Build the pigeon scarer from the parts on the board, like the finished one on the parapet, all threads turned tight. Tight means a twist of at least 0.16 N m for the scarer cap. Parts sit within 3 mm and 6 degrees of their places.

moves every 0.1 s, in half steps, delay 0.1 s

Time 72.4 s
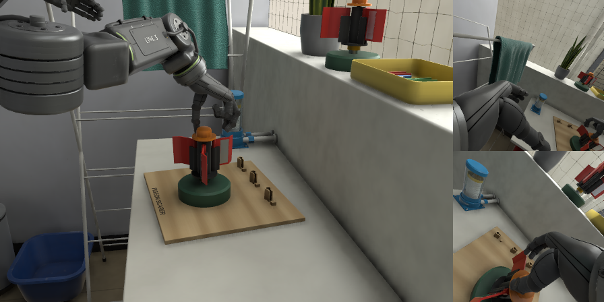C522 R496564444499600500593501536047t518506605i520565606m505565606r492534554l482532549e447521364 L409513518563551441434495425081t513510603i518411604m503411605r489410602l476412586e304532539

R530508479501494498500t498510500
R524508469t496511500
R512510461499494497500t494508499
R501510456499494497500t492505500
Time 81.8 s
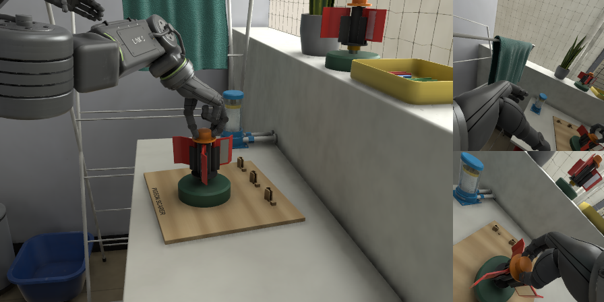C522 R490565437500600500596500529021t508521604i521555605m506555605r491536547l482535543e446520357 L409513518563551441434495425081t513510603i518411604m503411605r489410602l476412586e304532539

R499498497500538500500e509470528
R498496499500542500500t514525491e509466533
R498496499500542500500e508464535
R498496499500540500500e508458539
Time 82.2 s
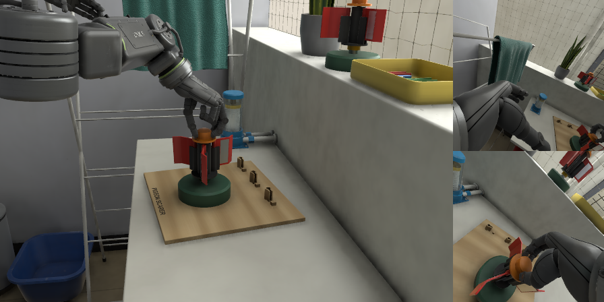C522 R490565437500600500600500509021t508521604i521555605m506555605r491536547l482535543e447514361 L409513518563551441434495425081t513510603i518411604m503411605r489410602l476412586e304532539

R497496501500528500500t516525491
hold
hold
hold
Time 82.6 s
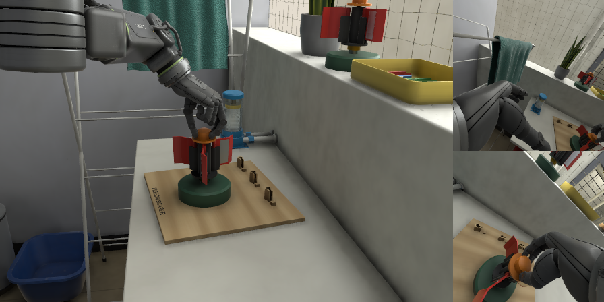C522 R490565437500600500600500494020t508522604i521555605m505554605r491536547l482535543e448511364 L409513518563551441434495425081t513510603i518411604m503411605r489410602l476412586e304532539

hold
R499494502t509513497i498493498m499495498e500486509 Le499498502
R499488502t499500500i500499500m500499500e501478512
R497470501t500499500i500501500m500501500e499462506
